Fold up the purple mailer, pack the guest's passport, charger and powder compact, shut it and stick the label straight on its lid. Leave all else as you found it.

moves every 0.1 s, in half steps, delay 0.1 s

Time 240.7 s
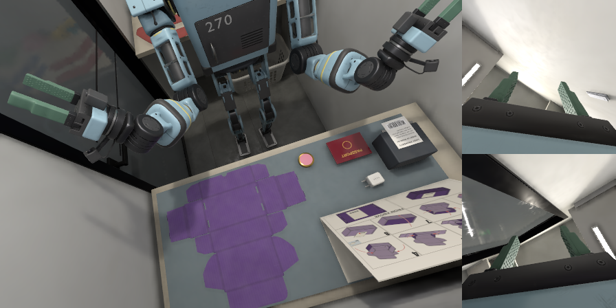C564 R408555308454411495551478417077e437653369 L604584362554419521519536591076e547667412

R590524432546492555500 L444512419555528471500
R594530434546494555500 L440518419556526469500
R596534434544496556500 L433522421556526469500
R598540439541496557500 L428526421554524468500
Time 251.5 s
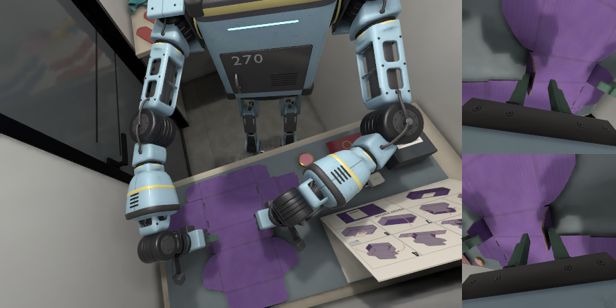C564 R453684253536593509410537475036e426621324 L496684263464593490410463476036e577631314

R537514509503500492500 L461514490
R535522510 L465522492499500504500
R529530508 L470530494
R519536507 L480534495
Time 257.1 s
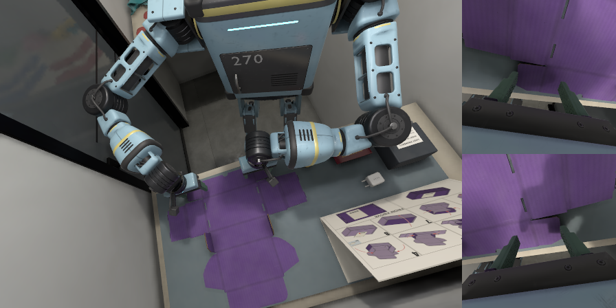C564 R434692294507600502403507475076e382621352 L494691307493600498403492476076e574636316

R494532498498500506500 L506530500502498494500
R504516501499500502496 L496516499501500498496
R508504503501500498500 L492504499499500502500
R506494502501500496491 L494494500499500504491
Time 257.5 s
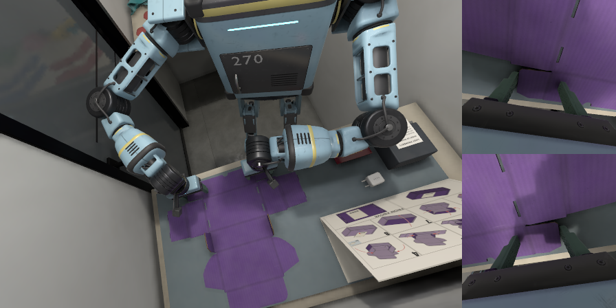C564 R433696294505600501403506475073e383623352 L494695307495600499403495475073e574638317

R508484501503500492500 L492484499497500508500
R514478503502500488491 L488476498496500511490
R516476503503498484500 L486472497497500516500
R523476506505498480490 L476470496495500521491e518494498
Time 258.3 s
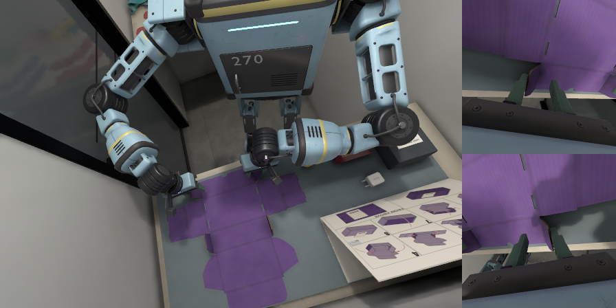C564 R438686295526596507407527476042e380621354 L489685306475596493407474476042e580637316

R529486508506500477500 L472488494496500524500
R531496507505500479500 L469494491496500524500
R536506506503500484500 L465506492497500516500
R537514509503500492500 L463514491497500508500
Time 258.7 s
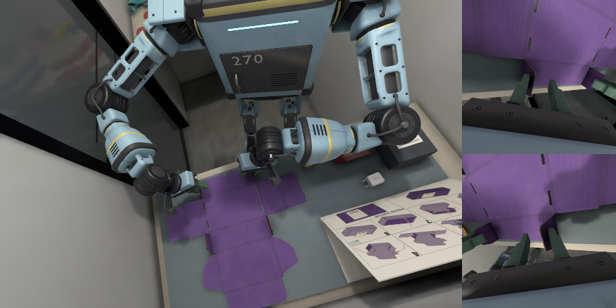C564 R445685297540591510412541477036e381624355 L483684304460591490412459477036e581640318

R535522508 L465524492499500504500
R529532508e510510491 L471530492
R521536505 L480534495
R511532504 L488532498e488508504
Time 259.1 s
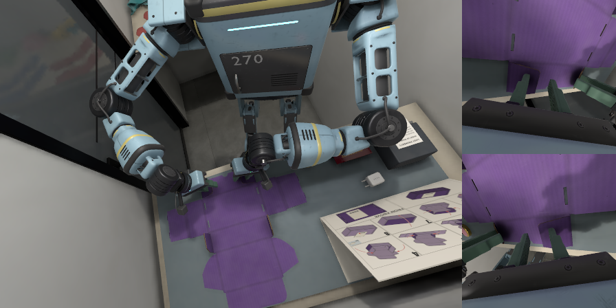C564 R451690299541591511412542477036e383626353 L477689303459591490412458477036e576642319

R506520502 L494520498
R502506501 L498504499
R498488499500500500500 L504486501501500498500
R492470499499500504506 L508468503501500496506
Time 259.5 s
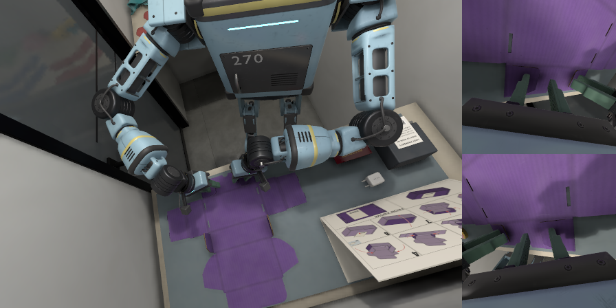C564 R452693299540591510412542477036e384627353 L476692303459591490412458477035e574643319

R484454497497500509500 L514454503501500490500
R480452495497500516514 L521454505503500484512
R475452493496500522500 L526452505505500479500
R468456489496500524514 L533456503507500475515
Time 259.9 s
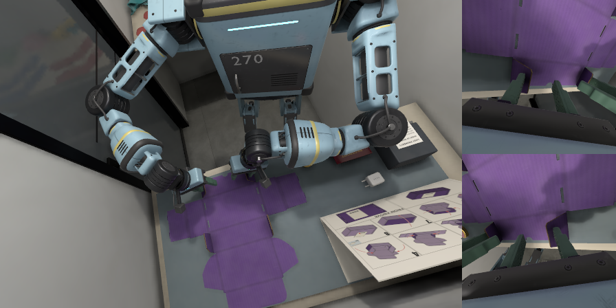C564 R447682298530595508408531476052e382621352 L480681304470595492408469476052e573636316

R456474461494500523500 L556474486507500475500
R446494432495500521510 L582494466506500477510e538470490
R440508419495500520500 L596508458507500481500e553478493
R436512422496500518500 L594514461505500485500e557486501
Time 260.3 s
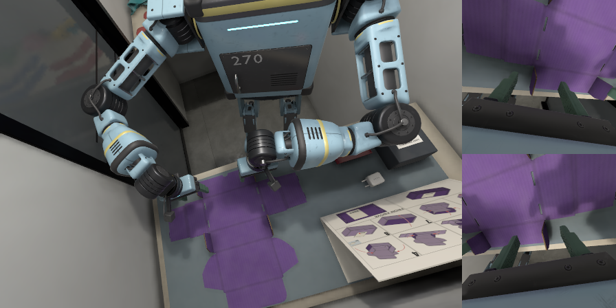C564 R436679285514599503404514475076e385617347 L496678298486599496404486475076e579630313

R429522432498500512500 L592524473502500488500
R425528437497500508500 L591528482501502492500
R425538442497500508500 L595536485503500492500
R432536446497500508500 L586534484502500494500
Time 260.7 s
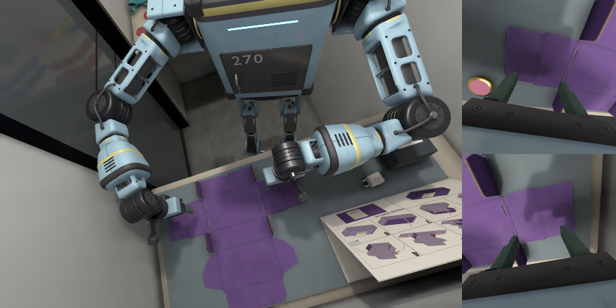C564 R423684273508600502403508475076e390618343 L514683294492600498403492475076e590630315

R456522468 L555522490501500496500
hold
R496502499
hold
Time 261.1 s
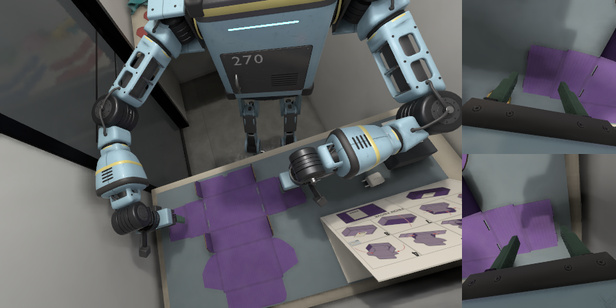C564 R415687267505600502403505475076e394620340 L523687292495600499403495475076e599631318

hold
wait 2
L500500500
hold
hold
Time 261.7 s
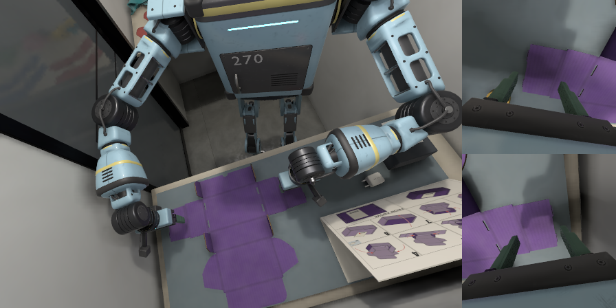C564 R415688267505600502403505475076e394620340 L523687292495600499403495475076e599631318

R502526501e503504499 L499526496
R502550501 L496550494500502500500
R502550501500502500500 L495550496e490516503
R504528499 L495528496
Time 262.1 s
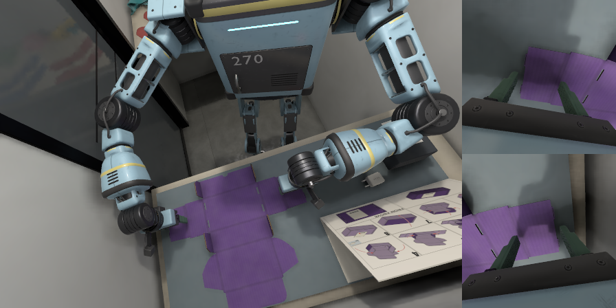C564 R415695267505600502403505475076e395621339 L523694292495600499403495476076e598633319

R508512503 L492512497
R511506504 L489506500
R514504503 L486504497
R514504503 L486502497
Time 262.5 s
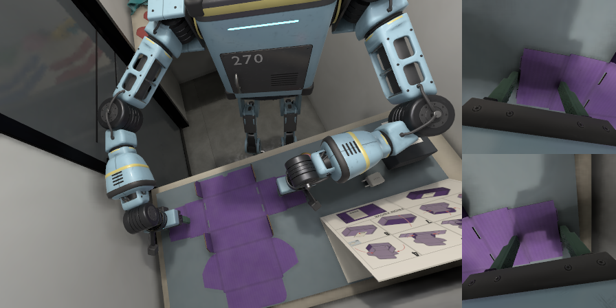C564 R417697267504600501403504476076e396623339 L522696291496600499403495476076e596634319

R510502501 L488502498
R508500501 L492500499
R506496500 L492496499
R504494499 L494492500
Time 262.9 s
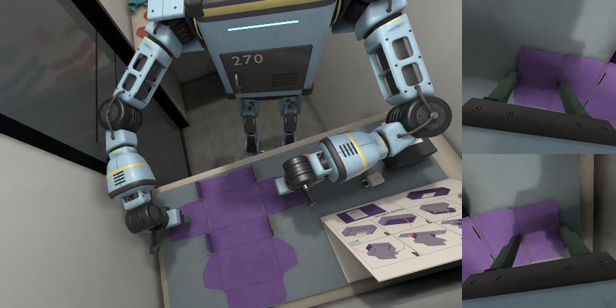C564 R417697267503600501403504476077e396623339 L521696291497600499403497475077e594634318

R504488499 L494488500498500506500
R506484500499500496500 L496484499
R508482501500500494500 L496480499
R508478501 L494478498499500504500
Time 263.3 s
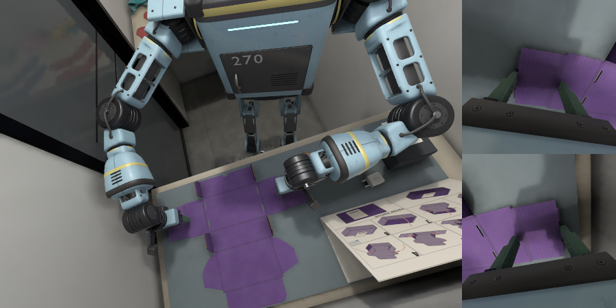C564 R417694267505600501403505476077e395622339 L521694291495600499403495475076e595634318

R512474502501498496500 L490474499500500506500
R516470503502498494500 L486468497500502506500
R520468505503500492500 L482466496498502506500
R524468504 L477466494497500508500
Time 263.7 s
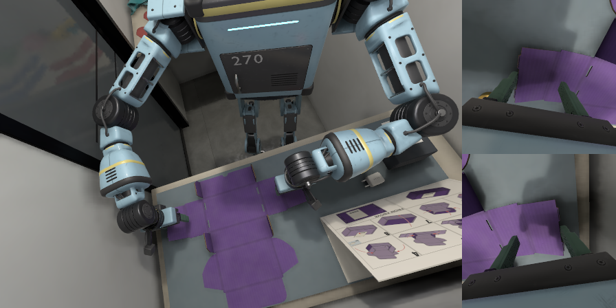C564 R419689268507600502403507476077e394620340 L520688290493600499403493476077e596632318

R526472505502500494500 L474472495
R524478504 L478478496498500506500
R518488504 L484488497
R508496501499498496500 L492494499
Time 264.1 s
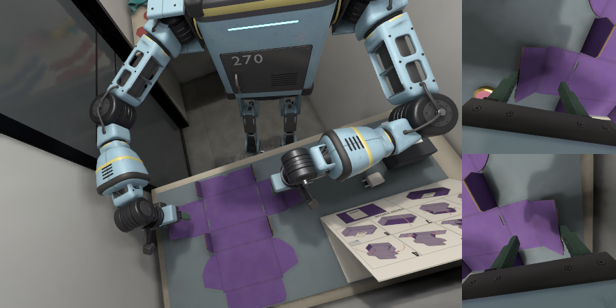C564 R422683269509600503403509476076e393618340 L516683289490599497404490476076e594630316

R491506497501498498500 L509502503500500500500
R475512493499500502500 L525510507501500496500
R467520490498500506500 L537520509502500494500
R463524491497500508500 L539526510502500494500e524500509
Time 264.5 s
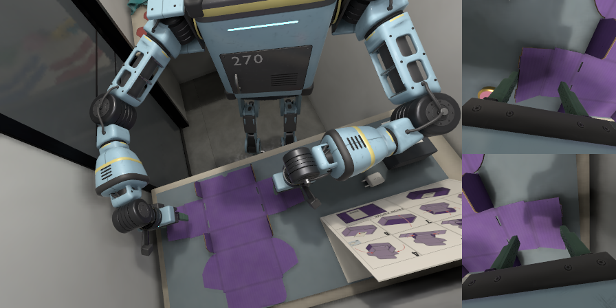C564 R418686267507600502403508476076e393619340 L520684290493600498403492476076e597630317

R474518495 L525518507502500494500
hold
L500500500
hold
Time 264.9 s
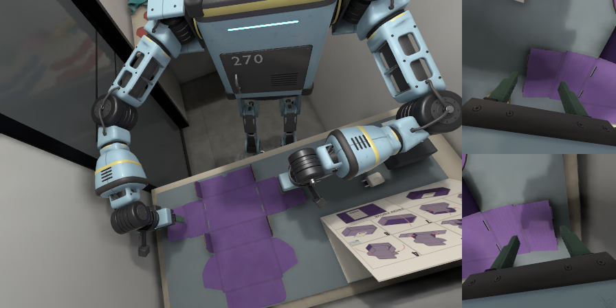C564 R415688267505600501403506475076e393620340 L523687291495600499403495476076e599630318

hold
hold
R503524499 L493524502
R506544500501500503500e513512492 L487544502499500502500
R506546500 L489546500
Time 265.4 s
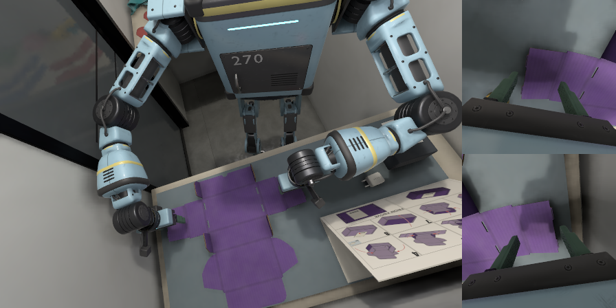C564 R415693267505600502403505475076e395621339 L522692292495600499403495476076e597633318

R507528498 L492528497
R512516502 L490516499
R511506504 L486506497
R508500503
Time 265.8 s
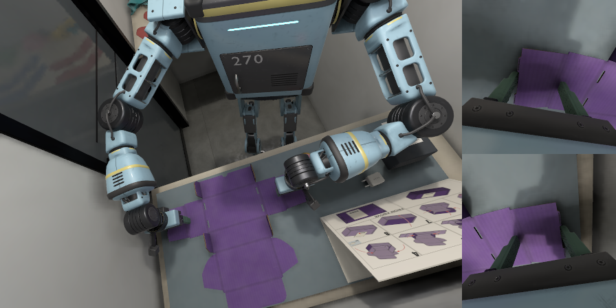C564 R417697267504600502403505475076e396623339 L520696291495600499403494476076e596635319

R504498501501500498497 L496498499500500500497
R502492501 L498490499499500502500
R504484499500500494497 L496482499500500506500
R506476500501500492500 L494474498499500508500
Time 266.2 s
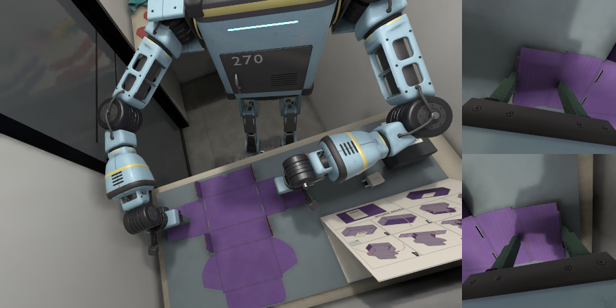C564 R417695267506600502403506476072e396622339 L520694291493600499403493475073e595634318

R510470501501500490500 L492470497497500509496
R516466503503500491500 L487466495497500509500
R520464505503500491496 L480466495499500510500
R525464507501500490500 L474464495499500510500
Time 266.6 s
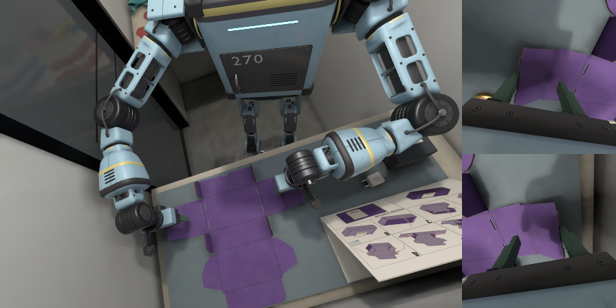C564 R420689268511599503404512476069e394621339 L518688290488599497404487476070e597633318

R529466508501500490495 L470466494499500510494
R531474507504500489500 L469472493497500509500
R533484508505500487494 L467482492496500511494
R537494509502500488500 L463492491498500512500
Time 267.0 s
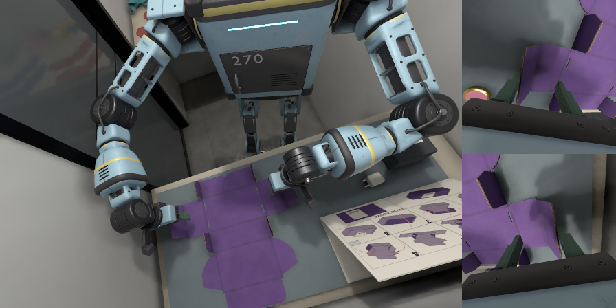C564 R427682270520598506405521476058e393619340 L511681289479598495405479476058e595631317

R539500510501500490496 L459500490498500512496e480502495
R543506509503500492500 L457508489
R542512508502500494500e506504496 L459512490498500506497
R528516506 L473514493
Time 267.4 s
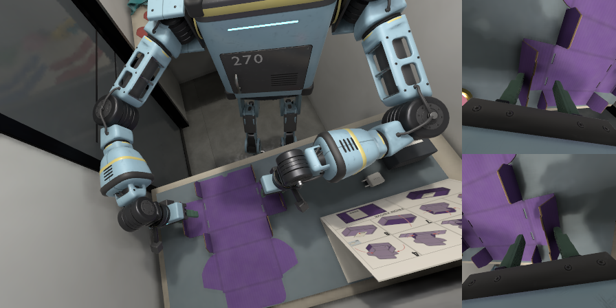C564 R435683272525596507406526476054e394621340 L502682286474596494407473477052e589632316

R512518502 L488518498
R514522503 L486522497
R520530505501500498497 L480532495
R518538504 L480538495
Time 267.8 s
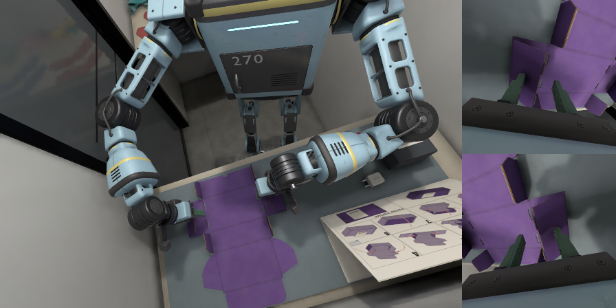C564 R439687273526596507407527476054e395623339 L499686285473596493407472477052e586635316

R511538504 L488538498
R504530501 L496528499
R498520499 L502518501
R492510499
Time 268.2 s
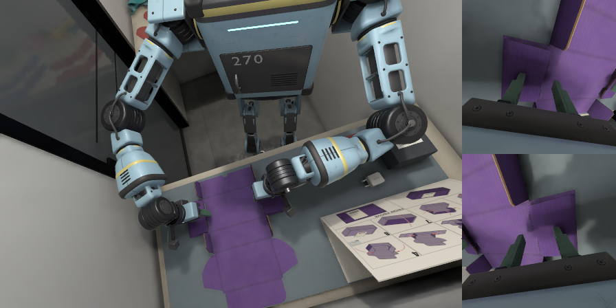C564 R441693273527596507407528476051e397626339 L497692285473596493407472477051e583637317

R494500500 L506502500
R490484499 L508484501
R484466497499500502500 L514466503
R475460493498500506500 L524458504501500496500
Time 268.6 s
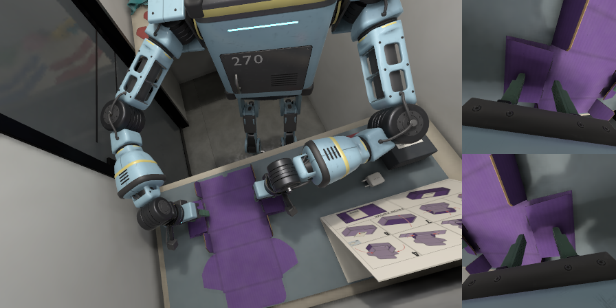C564 R440691273527596507407527476051e396625339 L498690285473596493407472477052e584637317

R467466492497500508506 L533466508503500492505
R469486491497500514500 L533486508503500486500
R471504492495500520505 L530506506505500480508e494482492
R473514493496500522500 L526514505506500477500
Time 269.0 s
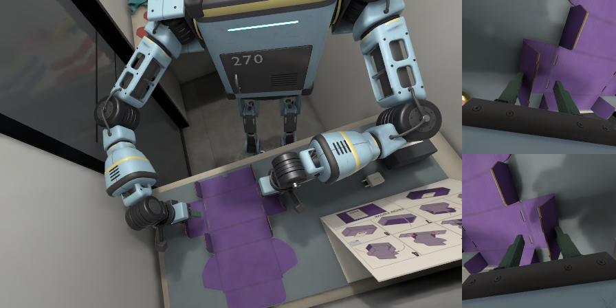C564 R433686271518598505405519476062e394621340 L505685287480598495405480476062e588633316

R472514494495500521500 L524512504505500479500
R484508497497500514500 L515508505503500486500
hold
hold
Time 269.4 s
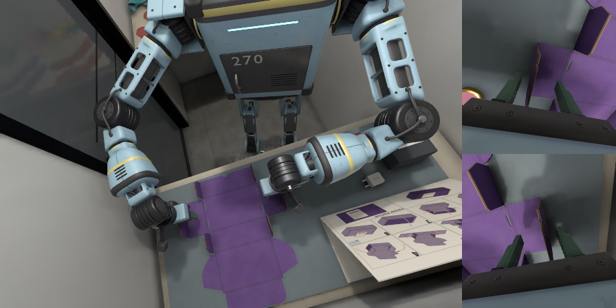C564 R429688270506600502403507476062e395621339 L509687288493600498403493475062e585631315

hold
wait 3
R502502501
hold
hold
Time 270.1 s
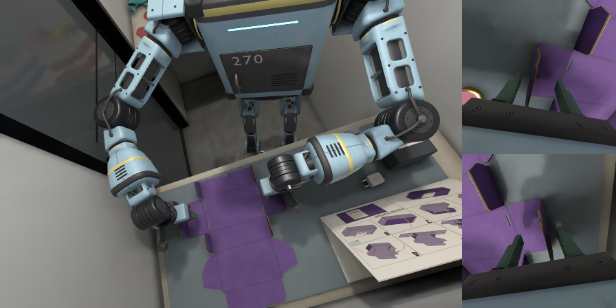C564 R429688270506600502403507476062e395621339 L509687288493600498403493475062e585631315

hold
R513524505497500501526e504504499 L487526495501502498526
R525546507497500503528e511514498 L475548493501502496528
R525544507e512518496 L475544493
R518526504 L480526495
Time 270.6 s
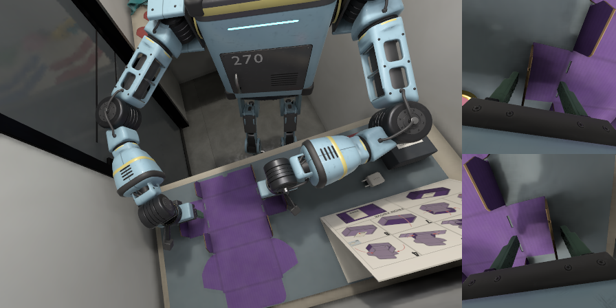C564 R432694271505600501403505475090e397623338 L505694287495600499403495476088e579634315

R518510504 L482510496
R520504505 L482504498
R514502503 L489502496
L494500498
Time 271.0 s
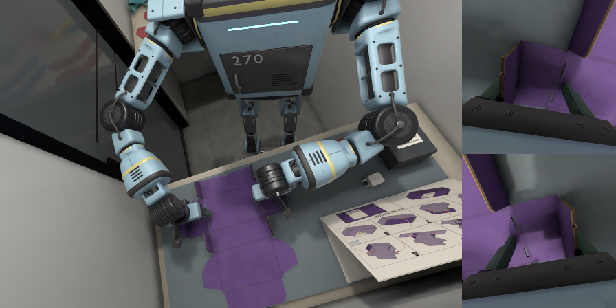C564 R436697272505600501403505475090e398624338 L502696286495600499403495476091e576634315

R502498501 L496498499
R502494501 L498492499
R502488501 L498486499
R502482501 L498482499
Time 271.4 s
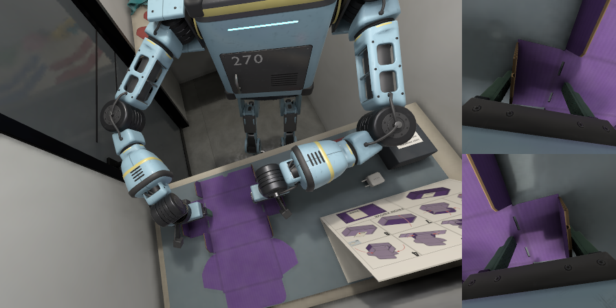C564 R436696272505600501403505475090e398624338 L502695286495600499403495476090e576634315

R504480501 L496480499
R506478500 L494478498
R510476501501500498500 L490476499501500503500
R516472503502500494500 L485472499501500504500
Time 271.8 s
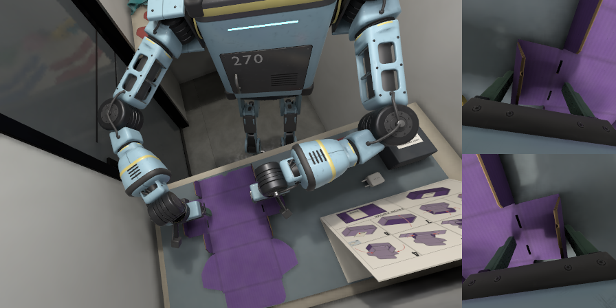C564 R436691272505600501403505476090e397621338 L501691286495600499403495476091e576632314

R521466505503500491500 L480466497499500510500
R524462504503500484500 L476462496497500516500
R528462506504500482500 L473462493496500518500
R525470507503500484500 L475468493497500516500
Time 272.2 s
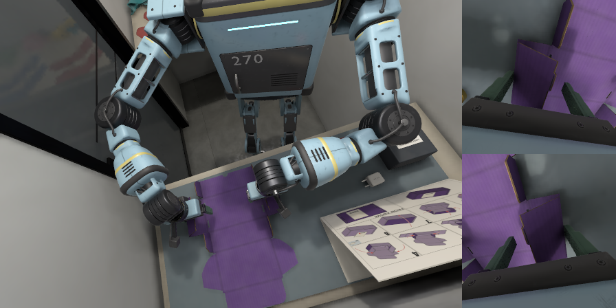C564 R440684273512599503404513476090e396620338 L497683285487599497404487476090e576630313

R500490500501500496500 L498488499499500504500
R470510494499500508500 L527510507501500490500
R457520489497500514500e498494499 L543520511503500486500e519496500
R457512489495500513496 L545514512503500486497e522492499
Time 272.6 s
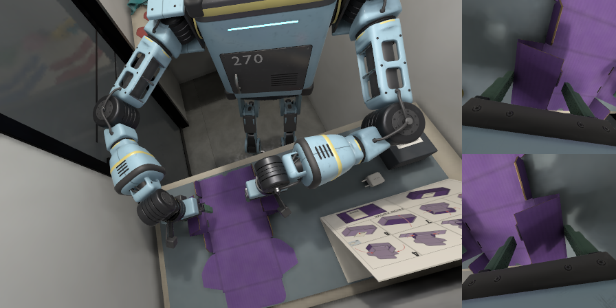C564 R439683273512599503404513476090e395619338 L499682285488599497404487476090e579630313

R472470494495500513500 L528472516503500491497
R492428499497500514482 L508434526503500492481
R523420506498500512500 L486426540499500491500
R550442514499500508486 L470450553498500489481
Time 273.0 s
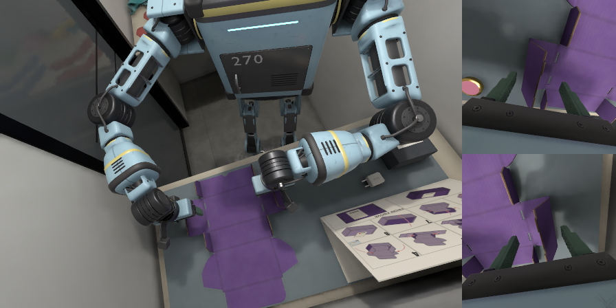C564 R434676271504600500403504476072e394615338 L504676289494600498403494476073e581626312

R572474517 L462482559489500490500
R582502519e530500477 L460506560480500491485
R572538517e530514481 L461522561474500491500
R551566512 L461528561467500490486
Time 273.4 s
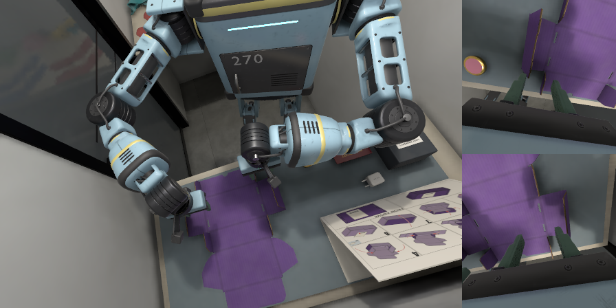C564 R448670275500600500403500476058e399612334 L496671301502600490403499476040e572624311

R533588508 L461530561465500492500
R520594505 L465530556469500493500e434496506
R509560503 L480518533480500495500e457488502
R504520501 L494504511e485492501
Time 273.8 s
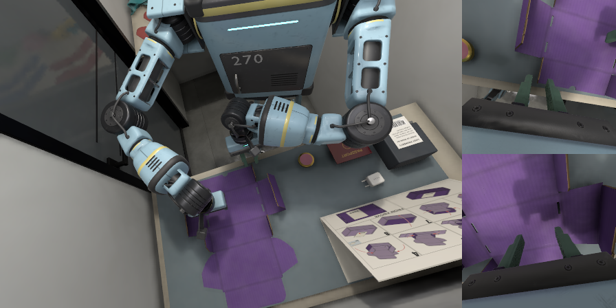C564 R456687277500600500403500476058e404620333 L488677314508594466403500476026e558625312

hold
hold
hold
hold
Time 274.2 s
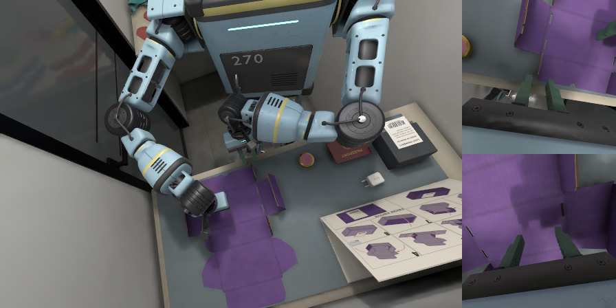C564 R457689277500600499403500475058e404622333 L487678315509593463403500476026e556624313

hold
R498498499
hold
hold
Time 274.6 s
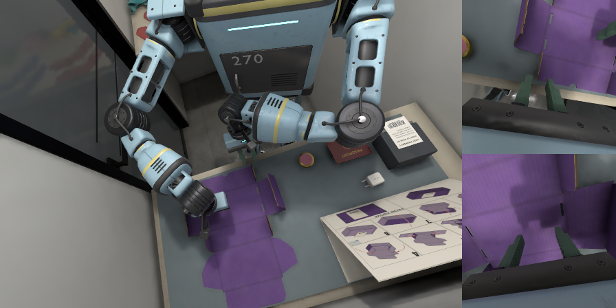C564 R457689277500600499403500476058e404622333 L487678315509593464403500476026e556624313

hold
R502522501 L503526491
R504542501502502501500 L504550482500500500496
R504546501 L504552482
R501532498 L503536486499500502496
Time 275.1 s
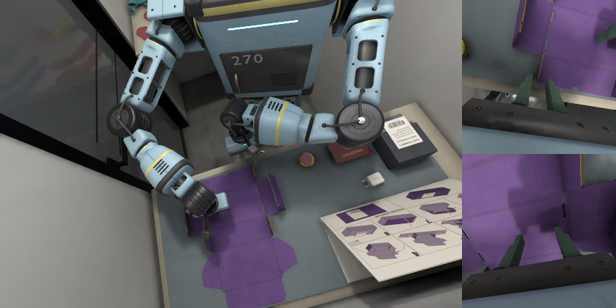C564 R457694277500600500403500476058e405624333 L488683313509593464403500476022e557626313

R500528500 L503520492
R500530500 L501506498500500500496
hold
R499530502
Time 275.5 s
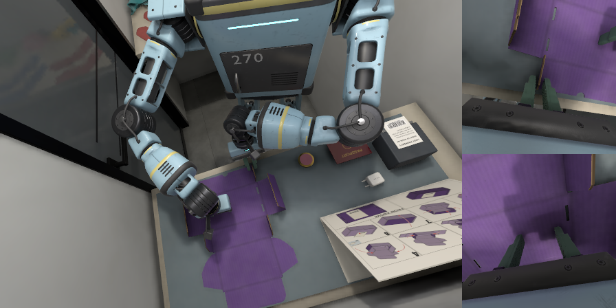C564 R457697277499600500403499477058e407625333 L488688312509593463403499476014e558629314

hold
L499498496500500500496
hold
L498498495500500500497
